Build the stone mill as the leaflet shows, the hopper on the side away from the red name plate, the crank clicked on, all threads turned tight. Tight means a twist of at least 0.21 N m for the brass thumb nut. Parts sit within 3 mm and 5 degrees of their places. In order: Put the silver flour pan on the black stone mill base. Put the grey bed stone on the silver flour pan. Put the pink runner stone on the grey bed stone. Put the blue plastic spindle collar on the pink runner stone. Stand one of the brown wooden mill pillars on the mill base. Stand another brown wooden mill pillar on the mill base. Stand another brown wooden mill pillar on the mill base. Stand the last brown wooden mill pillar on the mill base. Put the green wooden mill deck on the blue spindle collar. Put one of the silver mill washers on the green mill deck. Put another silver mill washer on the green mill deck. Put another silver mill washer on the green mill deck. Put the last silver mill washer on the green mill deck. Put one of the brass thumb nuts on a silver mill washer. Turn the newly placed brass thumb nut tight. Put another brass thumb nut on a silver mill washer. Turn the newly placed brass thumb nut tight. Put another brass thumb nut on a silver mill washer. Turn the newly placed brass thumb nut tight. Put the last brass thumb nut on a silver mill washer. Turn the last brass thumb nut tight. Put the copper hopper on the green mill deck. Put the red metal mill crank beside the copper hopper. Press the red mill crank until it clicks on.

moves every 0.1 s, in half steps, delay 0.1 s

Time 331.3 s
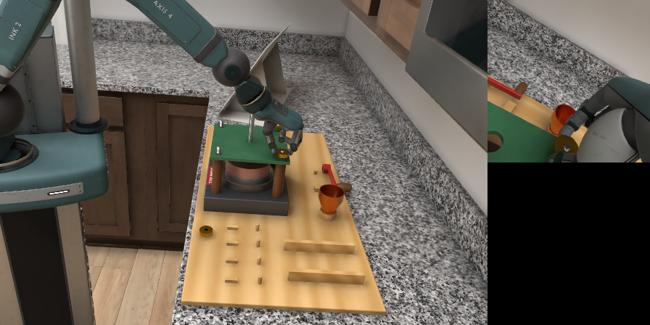C529 R530619478507598519599496486009t514530623i517564625m507545562e425520460

R500500498500500500500
hold
hold
hold
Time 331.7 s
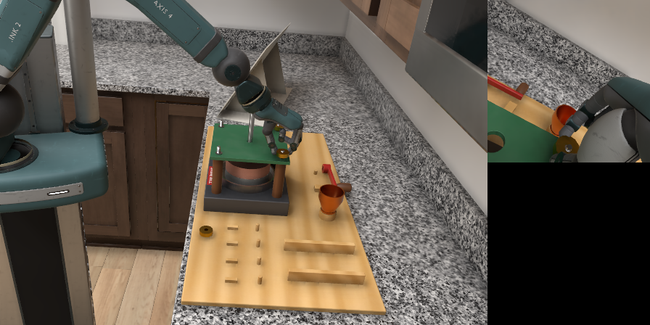C529 R530619478507598520599496486008t512531623i517563625m507545562e425520460

R500500498500500500500
Rt510540479i506463479
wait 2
Rt509535484i505468484
Rt504516495i502486495
Rt499499500i500501500
Rt499497500i500503500
R500500498t500496500i500504500
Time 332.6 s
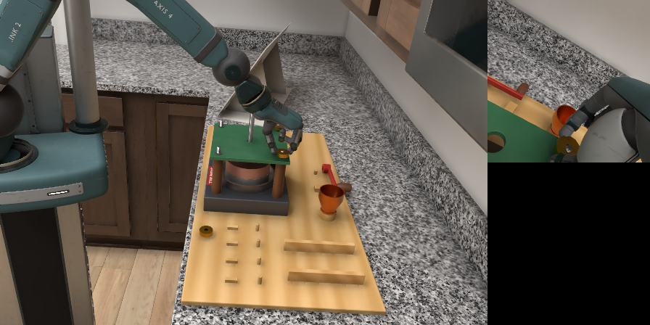C529 R530619479507598520599496486011t512529624i517565625m507545562e425520460

Rt501492500i499507500m500499504
Rt502492501i498509501m500498507
Rt502495501i498505501m500499508
Ri499500500m500499507
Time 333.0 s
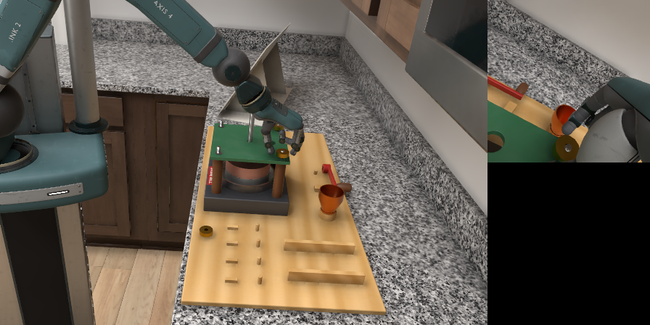C529 R530619478507598520599496486022t513521624i516573625m507543567e425520460

Rt502501500i500498500m500500505
Rt501501500
hold
Rm500500501
R501498492494494501500
